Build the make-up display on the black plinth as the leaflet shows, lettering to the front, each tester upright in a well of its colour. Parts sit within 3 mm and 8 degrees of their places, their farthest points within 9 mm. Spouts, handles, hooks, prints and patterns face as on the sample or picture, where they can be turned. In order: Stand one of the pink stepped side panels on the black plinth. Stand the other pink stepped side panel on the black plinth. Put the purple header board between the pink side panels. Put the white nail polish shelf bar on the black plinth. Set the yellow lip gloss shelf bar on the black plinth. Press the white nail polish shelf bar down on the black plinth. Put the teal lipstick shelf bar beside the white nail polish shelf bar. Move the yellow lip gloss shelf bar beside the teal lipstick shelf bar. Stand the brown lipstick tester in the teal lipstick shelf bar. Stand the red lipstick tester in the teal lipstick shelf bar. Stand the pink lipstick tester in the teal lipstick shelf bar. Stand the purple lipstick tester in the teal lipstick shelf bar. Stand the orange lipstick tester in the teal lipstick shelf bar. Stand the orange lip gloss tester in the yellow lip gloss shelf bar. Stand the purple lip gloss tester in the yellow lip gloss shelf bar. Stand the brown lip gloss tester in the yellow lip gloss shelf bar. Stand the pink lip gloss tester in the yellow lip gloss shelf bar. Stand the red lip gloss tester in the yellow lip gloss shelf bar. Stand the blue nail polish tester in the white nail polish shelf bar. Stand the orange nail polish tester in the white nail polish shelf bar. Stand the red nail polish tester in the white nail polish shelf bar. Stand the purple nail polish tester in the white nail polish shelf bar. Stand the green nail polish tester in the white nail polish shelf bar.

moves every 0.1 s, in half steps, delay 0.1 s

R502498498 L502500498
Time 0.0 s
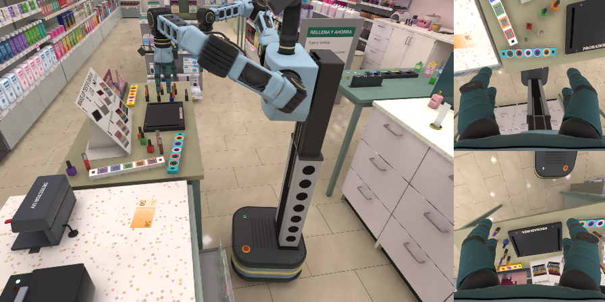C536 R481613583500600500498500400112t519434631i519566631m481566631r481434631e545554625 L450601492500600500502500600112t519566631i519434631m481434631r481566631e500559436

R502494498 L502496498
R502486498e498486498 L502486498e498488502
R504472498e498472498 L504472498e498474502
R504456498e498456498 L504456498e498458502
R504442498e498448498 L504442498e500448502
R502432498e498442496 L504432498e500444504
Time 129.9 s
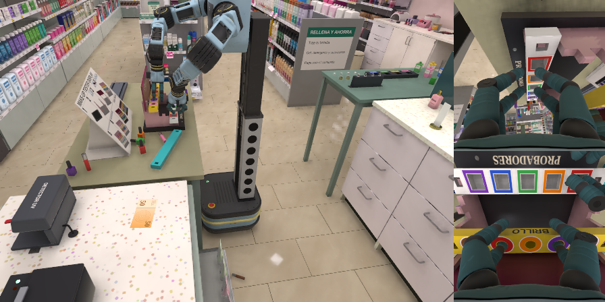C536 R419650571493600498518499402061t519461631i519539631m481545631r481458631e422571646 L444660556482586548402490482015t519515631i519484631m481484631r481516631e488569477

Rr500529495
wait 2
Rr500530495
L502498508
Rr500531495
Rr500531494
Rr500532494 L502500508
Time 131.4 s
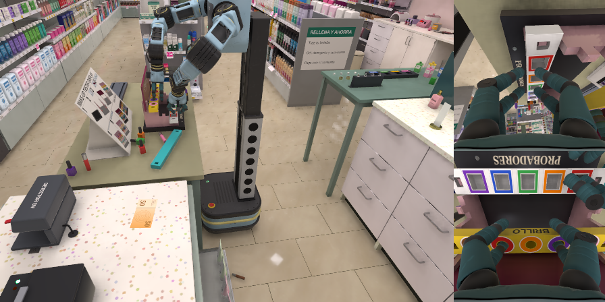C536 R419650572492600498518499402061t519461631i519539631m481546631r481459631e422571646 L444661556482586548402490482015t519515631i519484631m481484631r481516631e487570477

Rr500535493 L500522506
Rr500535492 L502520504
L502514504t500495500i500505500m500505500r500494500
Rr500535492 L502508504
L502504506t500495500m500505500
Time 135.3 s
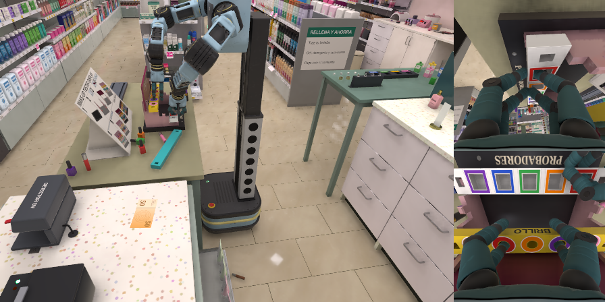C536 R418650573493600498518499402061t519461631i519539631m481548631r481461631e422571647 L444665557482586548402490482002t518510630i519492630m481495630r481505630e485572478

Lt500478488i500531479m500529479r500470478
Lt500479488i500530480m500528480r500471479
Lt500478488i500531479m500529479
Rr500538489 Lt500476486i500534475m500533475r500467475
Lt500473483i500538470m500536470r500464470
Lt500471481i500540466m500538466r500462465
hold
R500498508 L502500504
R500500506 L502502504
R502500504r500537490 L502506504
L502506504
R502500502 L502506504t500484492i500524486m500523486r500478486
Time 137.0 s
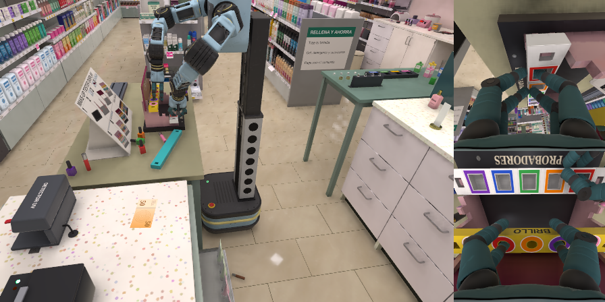C536 R418651572492600498517499402061t519461631i519539631m481548631r481461632e422571647 L444666557482586548402490482008t518513630i519489631m481492630r481508630e485572479

Li500498500m500495500r500505500
Lt500501501i500498501m500495501r500506501
Li500498501
Rr500536490 Lm500497501
Li500498500r500502500
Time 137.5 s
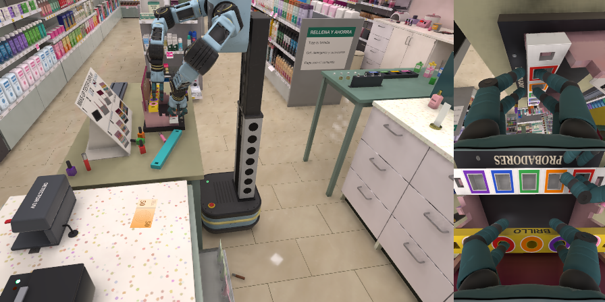C536 R418651572492600498517499402061t519461631i519539631m481547631r481460632e422572647 L444666557482586548402490482013t518515631i519486631m481486631r481514631e485572478

hold
Li500499500r500501500
hold
L502496504
L502482504
L504460504498500498500t500505500i500495500m500495500r500505500
L510428500494500496500
L514402494490500494500t500505500i500496500e529452481
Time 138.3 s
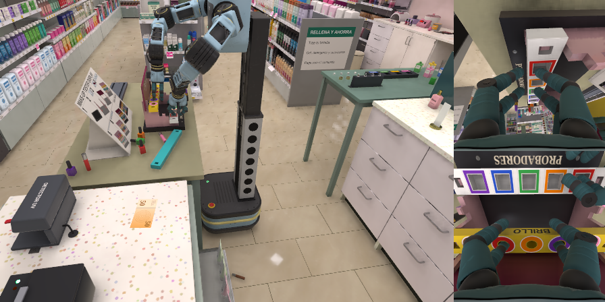C536 R418651572493600498518499402061t519461631i519539631m481547631r481460631e422572647 L444662557483586547402490482018t518517631i519483631m481483631r481517631e486571478

Rr500536490 L503386478484500493500t500502500e531444481
L485380461480500491500e527440483
L460386447476500489500
L442390444476500489500
L428390454476500489500
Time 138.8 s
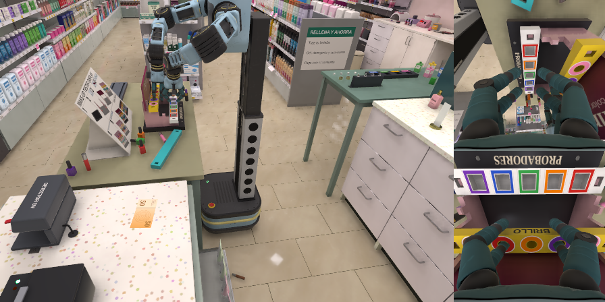C536 R418651572492600498517499402061t519461631i519539631m481547631r481460631e422572647 L441640549487592536402493483024t518520631i519480631m481480631r481520631e491561474

L419388469476500489500
L414386491474500489500
L408390505474500489500
L402416513476498491500
L398450514478498491500e396466562
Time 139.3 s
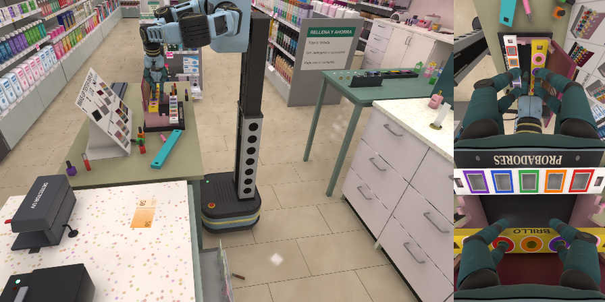C536 R418651572492600498517499402061t519461631i519539631m481547631r481460631e422572647 L424618544495598519401498483024t518520631i519480631m481480631r481520631e481552478

L414486509482498495500e418476555
L438510504486500496500e441490542
L466516501
hold
hold
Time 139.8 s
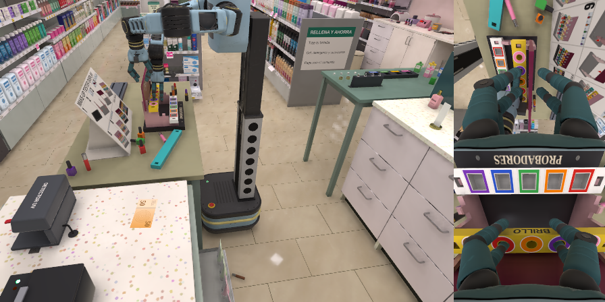C536 R418651572493600498518499402061t519461631i519539631m481547631r481460631e422572647 L410616545499600509401501483024t518520631i519480631m481480631r481520631e465548487

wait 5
L502498502
Rr500536490
hold
hold
L502512504
L504524504
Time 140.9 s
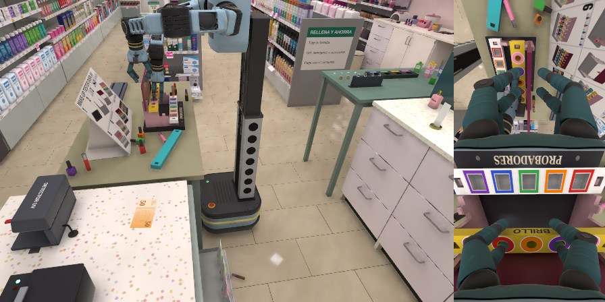C536 R418651572492600498518499402061t519461631i519539631m481547631r481460631e422572647 L410617544498600509401500483024t518520631i519480631m481480631r481520631e465548488

L504542504
L502550504
L502552504
L502544504
L502530504
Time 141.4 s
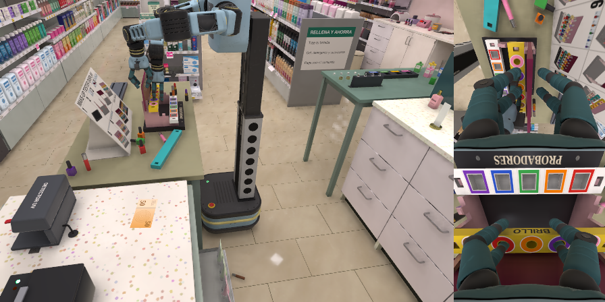C536 R418651572492600498518499402061t519461631i519539631m481547631r481460631e422572647 L410625544499600509401500483024t518520631i519480631m481480631r481520631e464551488

L502518504t500495500i500505500m500505500r500495500
hold
L502504502t500495500i500505500m500505500
Lt500495500i500505500m500505500r500495500
Lt500495500i500505500m500505500r500495500
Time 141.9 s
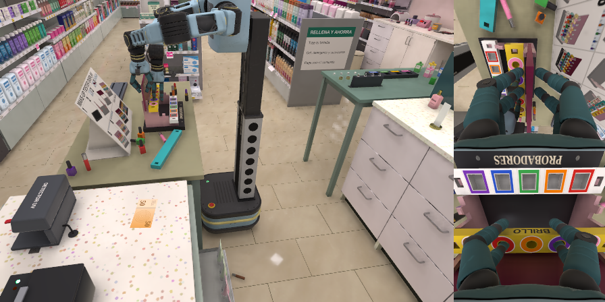C536 R418651572492600498518499402061t519461631i519539631m481547631r481460631e422571647 L410629544498600509401500483015t518516631i519484631m481484631r481516631e463553488

Lt500495500i500505500m500505500
Lt500495500i500505500m500505500r500495500
Lt500495500i500505500m500505500r500495500
Lt500500499i500501500m500500499r500498500
Lt500488494i500519491m500518491r500483492
Lt500477486i500534477m500534477r500468478
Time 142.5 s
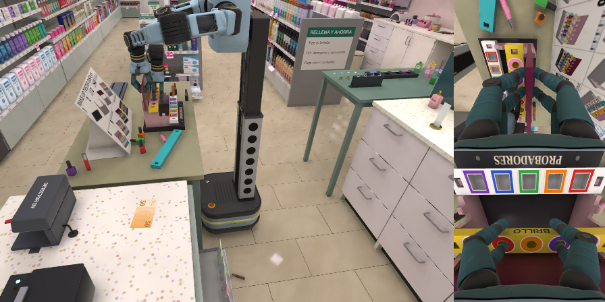C536 R418651572492600498518499402061t519461631i519539631m481547631r481460631e422571647 L410629544498600509401500483005t518510631i519489632m481489632r481510632e463553488

Lt500469479i500543463m500543464r500459465
hold
Lt500471480i500541464m500541465
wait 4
L502494504
hold
hold
hold
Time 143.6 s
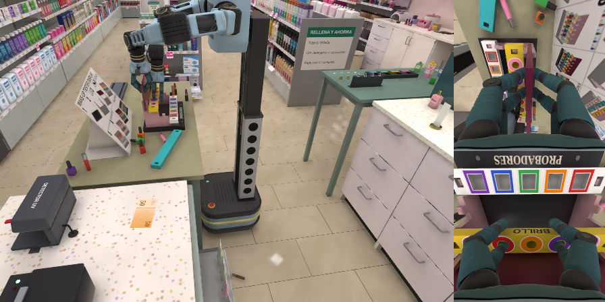C536 R418651572492600498518499402061t519461631i519539631m481547631r481460631e422571647 L410629544498600509401500483001t518508630i519491631m481491630r481508630e463553488

hold
R502502504
R502504504
R502506504 L504496502
R502508504 L502494502
L502492502
R500508506 L502492502
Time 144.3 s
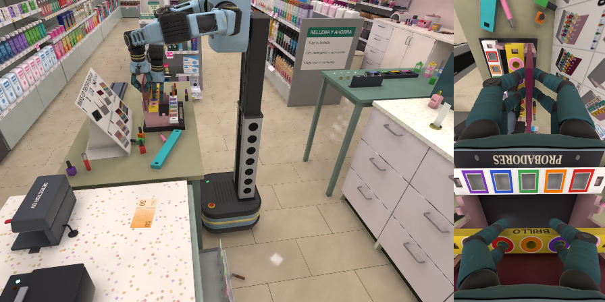C536 R418651572492600497517499402061t519461631i519539631m481546631r481459631e422572647 L410629544498600509401500483001t518508630i519491631m481491630r481508630e463553488

L502492502t500472481
L502492502
hold
Rr500537491
Rr500538490
hold
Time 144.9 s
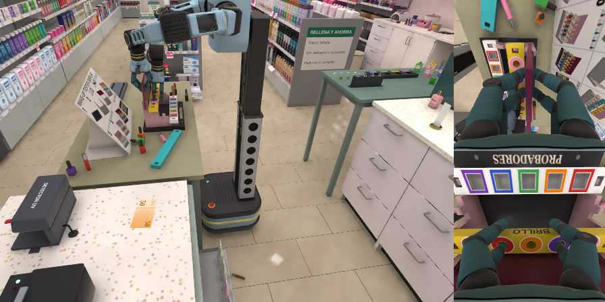C536 R418651572492600497518499402061t519461631i519539631m481546631r481459631e422572647 L410628545498600508401500483001t518508630i519491631m481491630r481508630e463552489

hold
R502506506 L500496502
R500504506 L500496504
R500502506r500539490 L500496506
L500496510
L500496512
L500496512
hold
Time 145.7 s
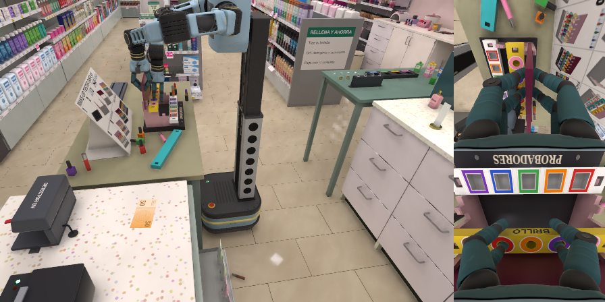C536 R418651572492600497518499402061t519461631i519539631m481546631r481459631e422572647 L410628545499600508401500483001t518508630i519491631m481491630r481508630e463552489

R500502506502500500500
Rr500540490
L500498510
Rr500540489 Lt500472482i500541464r500460465
Rr500541489
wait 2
R502500506
R502498506
R502496504r500542489
R502494504
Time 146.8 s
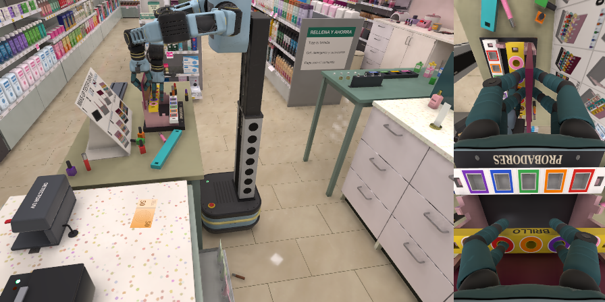C536 R418651572492600498518499402061t519461631i519539631m481546631r481459631e422572647 L410628545499600508401500483001t519508630i519491631m481491630r481508630e462552489

R502490504
R502488504
hold
R502492504
Rr500543488
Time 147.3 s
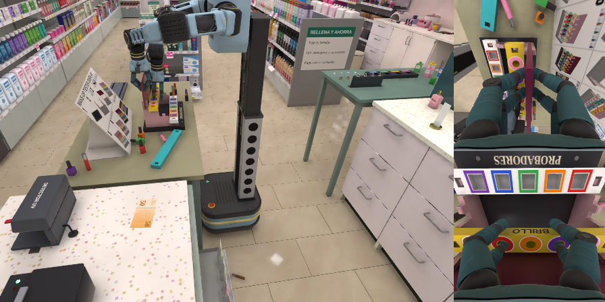C536 R418650572493600498518499402061t519461631i519539631m481546631r481459632e422571647 L409628545499600508401500483001t519508630i519491631m481491630r481508630e462552489

R502494504
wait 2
R502494504504500502500
R502492502508500502500 L502498508t500473483
R502488502510500504500 L502498506
R504484502 L504498504
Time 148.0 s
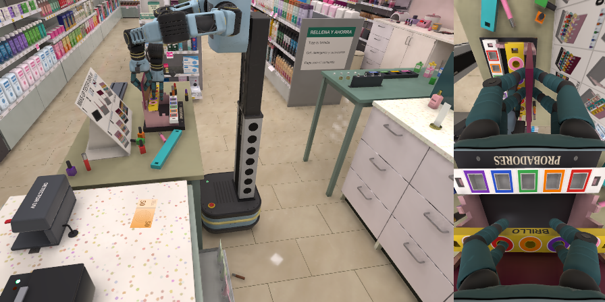C536 R418649572493600499517500402061t519461631i519539631m481545631r481458632e422571646 L410628545499600508401500483001t519508630i519491631m481491630r481508630e462552489

R502482504
R504480504
R504480504504500502500
R504480504502500502500
R504480506500500502500
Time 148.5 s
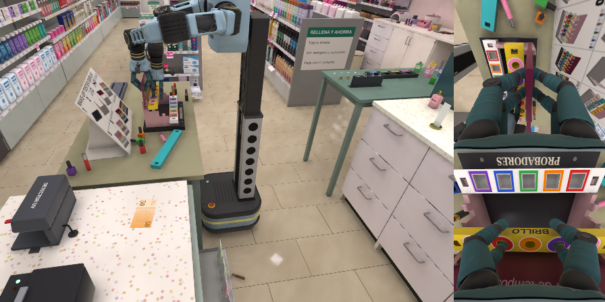C536 R418647572492600500517501402061t519461631i519539631m481545631r481458632e422570646 L410628545499600508401500483001t519508630i519491631m481491630r481508630e463552489

R502482506498500500500r500543488
R502486504
hold
hold
hold
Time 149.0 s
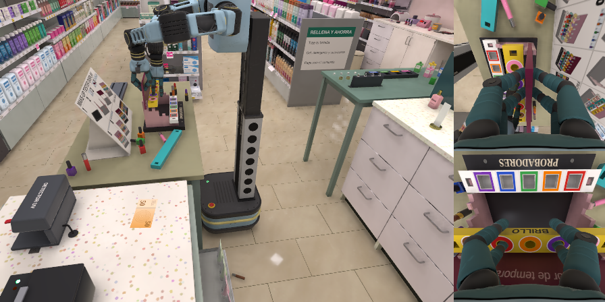C536 R419644572492600500517501402061t519461631i519539631m481545631r481458632e421569646 L410628545499600508401500483001t519508630i519491631m481491630r481508630e463552489

hold
R518496507
R538494511
R569490518e498494504
R595490523e498494506
R613502528e500502502
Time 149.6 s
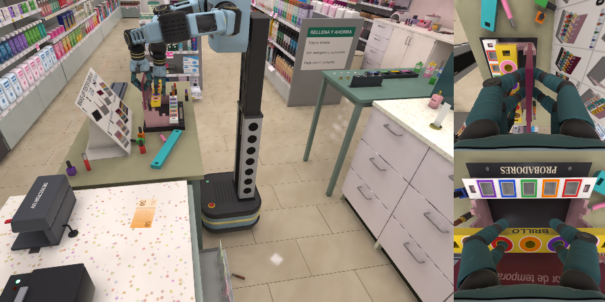C536 R425643573492600499518501402061t519461631i519539631m481545631r481458632e421568647 L410628545499600508401500483001t519508630i519491631m481491630r481508630e463552489

R623522530e506518492
R619548528498500500500
R613570526
R601588523
R591598521
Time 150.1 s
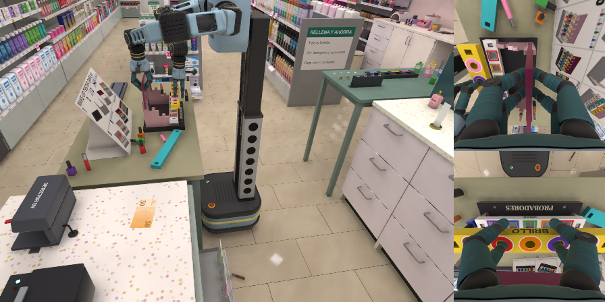C536 R446649578491600499517501402061t519461631i519539631m481545631r481458632e422572646 L410628545499600508401500483001t519508630i519491631m481491630r481508630e463552489

R573604519
R555604516
R528588511e524544487
R510566506e516528491
R498538504 Lt500474484i500542463r500460464
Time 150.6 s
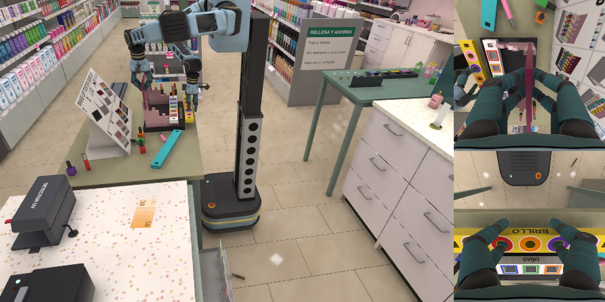C536 R460672580492600499517501402062t519461631i519539631m481545631r481458632e429586641 L410628545499600508401500483001t519508630i519491631m481491630r481508630e463552489

hold
R500504502r500542488
hold
hold
R502506502
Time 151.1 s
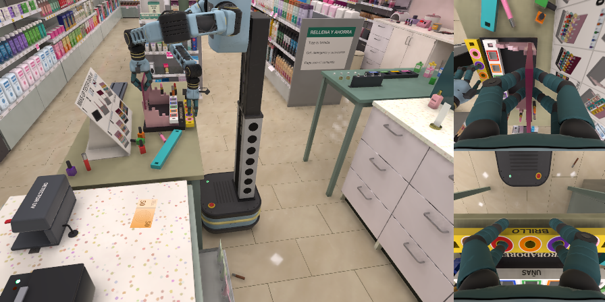C536 R460675580492600499517500402062t519461631i519539631m481545631r481458632e429587641 L410628545499600508401500483001t519508630i519491631m481491630r481508630e463552489

R502514502
R502520502
R502520504t500492500i500509500m500460493r500536493
Rt500491500i500510500m500462494r500534494
Rr500533494
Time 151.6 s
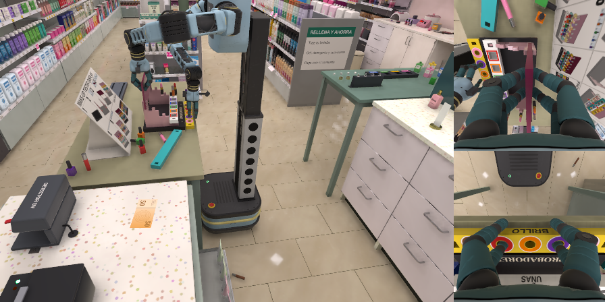C536 R460679580492600499517500402068t519457632i519542631m481545631r481458632e430589640 L410628545499600508401500483001t519508630i519491631m481491630r481508630e463552489

Rm500463495r500532494
Rm500464495r500531495
Rr500530495
Rm500465495r500529495
Rm500466495r500528495
Rm500467496
Rm500469496r500528496
Rm500470496r500527496
hold
Rm500472497r500526497
Rm500473497r500525497
Rm500474497
Rm500475497r500524497
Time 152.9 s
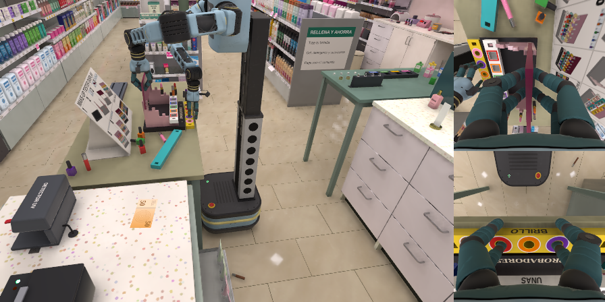C536 R460679580492600498518500402081t519451631i519549631m481543632r481455631e430589641 L410628545499600508401500483001t519508630i519491631m481491630r481508630e463552489

Rm500476498r500523498
Rt500498500i500502500m500478499r500521499
R500500502m500480499r500520499
Rm500481499r500519499
Rm500482499r500518499
Rm500483500r500517500
R502500504m500485500r500516500 Lt500474485i500542462m500541464r500459463
Rm500486500r500515500
Rm500487500r500514500
Rm500488500r500513500
Rm500489500r500512500
Rm500491500r500511500
Rm500492500r500510500
Rt500503500i500497500m500495500r500506500
R502498502t500506500i500490500m500490499r500511499
Rt500515499i500476499m500476497r500524497
R502494502t500522498i500464495m500463493r500537493
R502492502t500496500i500506500m500503500r500497500
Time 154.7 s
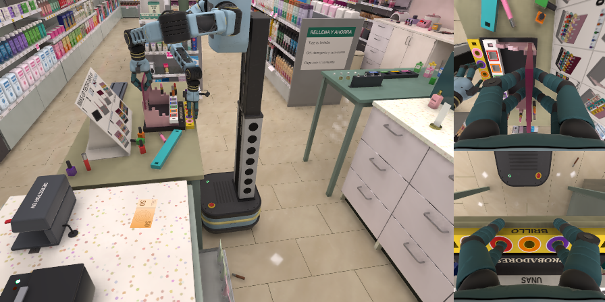C536 R460679580492600499517500402068t519457631i519541631m481544631r481456631e430589640 L410628545499600508402500483001t519508630i519492631m481491630r481508630e463552489

R502490504m500504500
R502490504r500496500
Rm500503499
Rm500501500r500499500
Rm500499500r500501500
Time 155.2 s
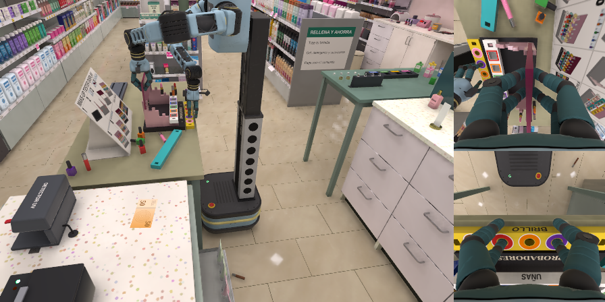C536 R460677580492600499518500402076t519453631i519545632m481547631r481453631e430588641 L410628545499600508402500483001t519508630i519492631m481491630r481508630e463552489

Rm500499500r500501500
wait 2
R500480502t500501500i500498500m500497500r500503500
R496460502500500498500t500506500i500491500m500490500r500510500
R476436497500500496500t500502500i500497500m500496500r500503500
R450420492500500492500t500508500i500489500m500488500r500511500
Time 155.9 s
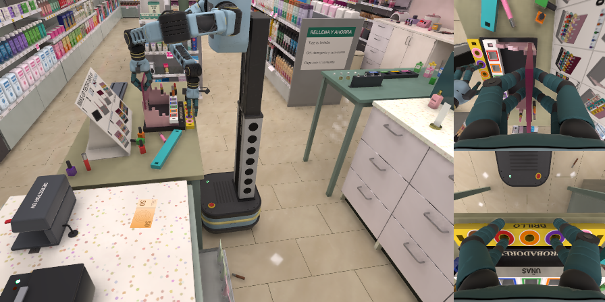C536 R460673580492600499518500402071t519456631i519543632m481542631r481458631e429587641 L410628545499600508402500483001t519508630i519492631m481491630r481508630e463552489

R423420487502500490500t500498500i500503500m500504500r500496500
R409430483502500490500e473444521
R415460485502500490500
R436490490
R464506495
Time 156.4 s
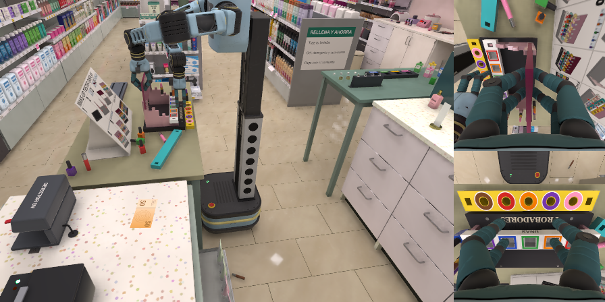C536 R444660577499600500518500402073t519455631i519544632m481544631r481456631e424577645 L410628545499600508402500483001t519508630i519492631m481491630r481508630e463552489

R484506499
hold
hold
hold
R500512502500502500500 Lt499475485r501459462
R500524502
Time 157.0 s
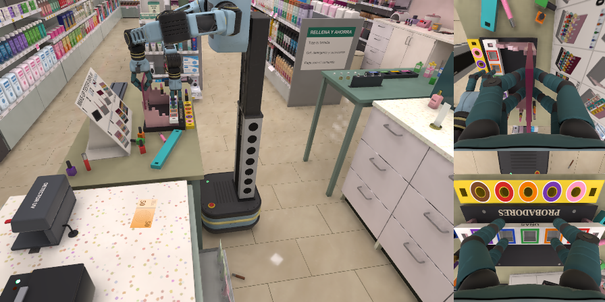C536 R441661576500600500517500402074t519455631i519545632m481545631r481455631e424577646 L410628545499600508402500483001t519508630i519492631m481491630r481508630e463552489

R500532502
R502532502
R502524502
R502514504t500505500i500495500m500495500r500505500
R502508504t500510500i500491500r500510500
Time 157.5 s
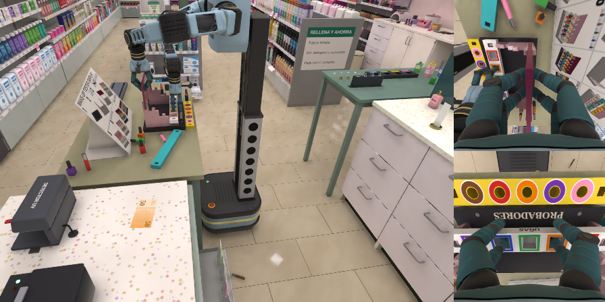C536 R441667576500600500517500401074t519455631i519545632m481545631r481455631e425580645 L410628545499600508402500483001t518509630i519492631m481491630r481508630e463552489

Ri500496500r500504500
Rt500504500i500496500m500501500r500499500
Rt500502499i500496499m500495500r500505499
Rt500512497i500479496m500477497r500523497
Rt500525493i500462488m500459489r500541489
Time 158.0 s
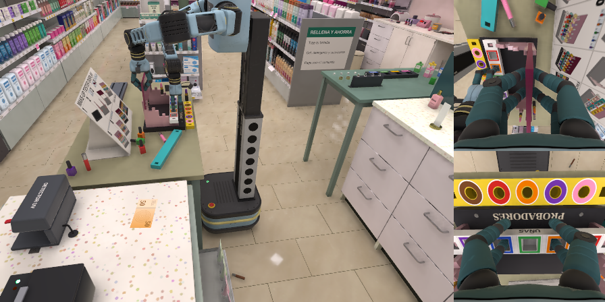C536 R441668576500600500517500401056t519464631i519537631m481542631r481459631e425581645 L410628545499600508402500483001t518509630i519492631m481491630r481508630e463552489

Rt500528491i500458483m500451483r500549483
Rt500490502i500513502m500494500r500505500
Rm500493500r500506500
Rm500492500r500507500
Rm500490500r500509500
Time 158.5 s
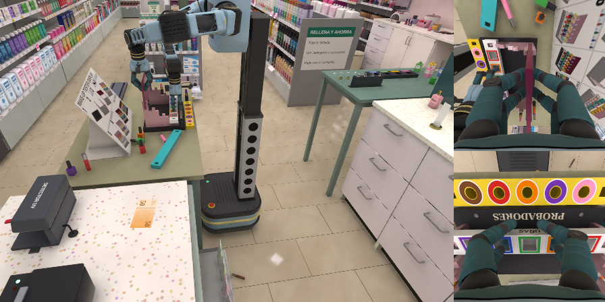C536 R441668576500600500517500401040t519469630i519525630m481541631r481459631e425581644 L410628545499600508402500483001t518509630i519492631m481491630r481508630e463552489

Rm500489500r500510500 Lt500475486
Rm500488499r500511499
Rm500487499r500512499
Rm500486499r500513499
Rm500485499r500514499
R502498504m500484499r500515499
R502494504m500482498r500516498
R502490502r500517498
R502486502m500480498r500518498
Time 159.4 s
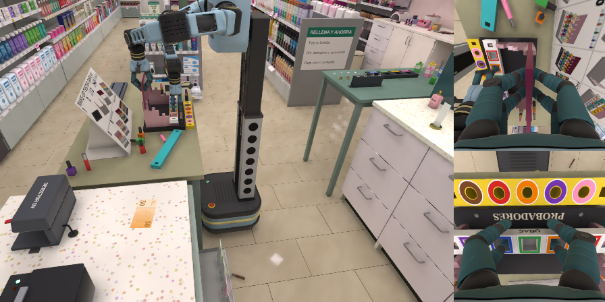C536 R441668576500600500517500401054t519465631i519535631m481541631r481459631e425581645 L410628545498600508402500483001t518509630i519492631m481491630r481508630e463552489

R502486502m500480498r500519498
Rm500479498r500520497
Rm500478497r500521497
Rm500477497r500522497
R502496504m500476497r500523496
Rr500524496
Rm500475496r500525495
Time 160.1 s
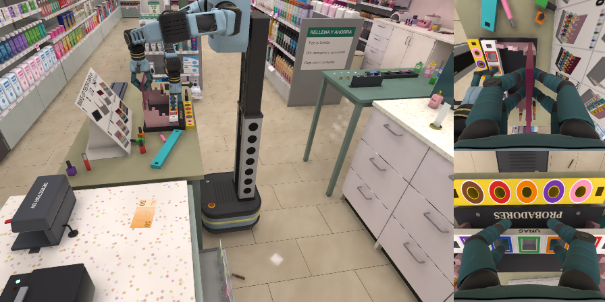C536 R441666576500600499517499401054t519465631i519535631m481540631r481459631e425580645 L410628545499600508402500483001t518509630i519492631m481491630r481508630e463552489

Rm500474496r500526495
Rm500473496r500527495
R502496504502500502500m500472495r500528494 L502498506
R502496504504500502500m500471495r500529494 L502498508
R502496504506500502500 L502498510
R500494506m500470494r500530493 L500498512
Rm500469494r500531493 L500498514
Rm500468494r500532493 L501498516
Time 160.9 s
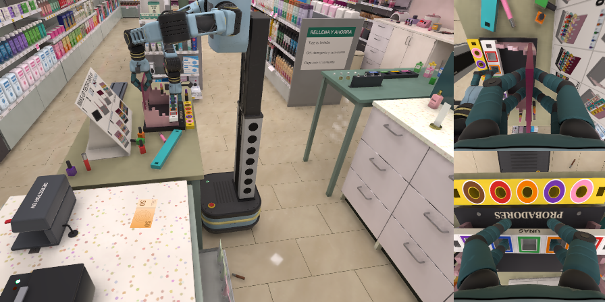C536 R441666576500600501517501401054t519465631i519535631m481540631r481459631e425580645 L410628545499600508402500483001t518509630i519492630m481491630r481508630e463552489

R502496506r500533492
Rm500467493r500534492
Rm500466493r500535491
R502496504504500502500m500465492
Rr500536490
Rm500464492r500537490
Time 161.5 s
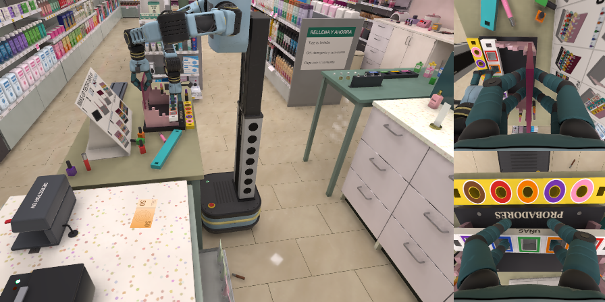C536 R441666576500600501517501401054t519465631i519535631m481540631r481459631e425580645 L409628546499600508402500483001t518509630i519492630m481491630r481508630e462552490

Rm500463491r500538489
Rm500462491
Rr500539489
Rm500461490
Rr500540488 L502498512
R502496506m500460489 L502498514
Rm500459489r500541488 L503498516
Rm500458489 L501498518
Rm500458488r500542487
Rm500457487
R502496506r500543487
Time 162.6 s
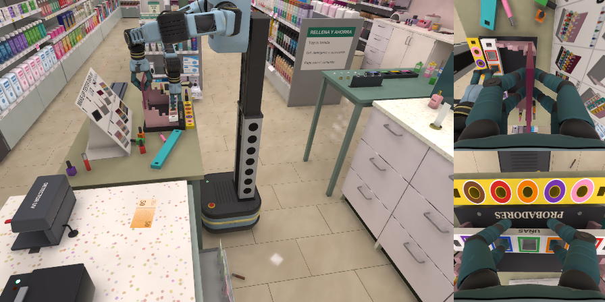C536 R441666576500600501517501401054t519465631i519535631m481539631r481459631e425580645 L409628546499600508402500482001t518509630i519492630m481491630r481508630e461552490

Rr500544487
hold
hold
Rr500545486 L502498514
L503498516t500475487r500459461
hold
L501498518
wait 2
